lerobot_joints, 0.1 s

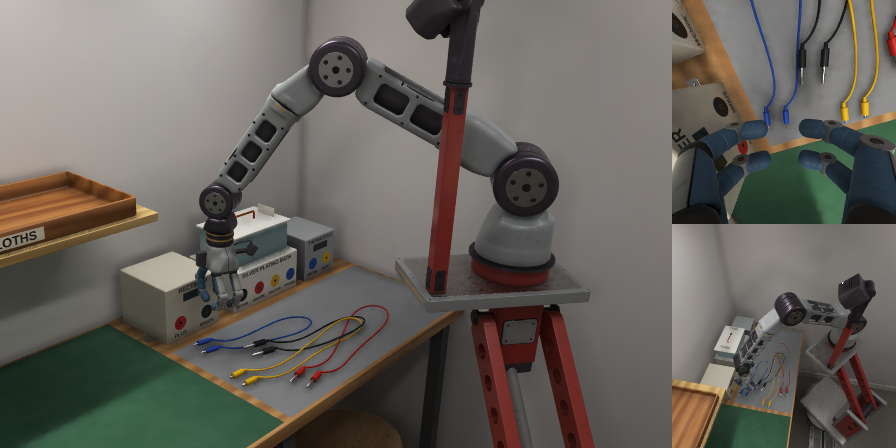R joints -70 57 90 2 32 -133, 375 587 114, -1 3 -100, -93 -36 0, 30, tips 18 -23 131, 18 23 131, -18 23 131, -18 -23 131. Torso joints 581. Base. Camera -1076 689 861, 91 -23 -35, -23 -97 5
{"j1.pos": -69.6, "j2.pos": 57.2, "j3.pos": 89.6, "j4.pos": 2.4, "j5.pos": 31.5, "j6.pos": -133.5, "grip.pos": 24, "thumb_x.pos": 18.4, "thumb_y.pos": -23.0, "thumb_z.pos": 130.7, "index_x.pos": 18.4, "index_y.pos": 22.8, "index_z.pos": 130.5, "middle_x.pos": -18.4, "middle_y.pos": 22.8, "middle_z.pos": 130.5, "ring_x.pos": -18.4, "ring_y.pos": -22.5, "ring_z.pos": 130.6, "t1.pos": 581.1, "forward.pos": 0.0, "left.pos": 0.0, "turn_left.pos": 0.0}

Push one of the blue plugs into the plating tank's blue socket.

{"j1.pos": -69.6, "j2.pos": 58.5, "j3.pos": 89.3, "j4.pos": 2.5, "j5.pos": 30.3, "j6.pos": -133.8, "grip.pos": 24, "thumb_x.pos": 18.4, "thumb_y.pos": -22.8, "thumb_z.pos": 130.6, "index_x.pos": 18.4, "index_y.pos": 22.4, "index_z.pos": 130.2, "middle_x.pos": -18.4, "middle_y.pos": 22.4, "middle_z.pos": 130.2, "ring_x.pos": -18.4, "ring_y.pos": -22.1, "ring_z.pos": 130.2, "t1.pos": 581.2, "forward.pos": -0.2, "left.pos": 0.1, "turn_left.pos": 0.0}
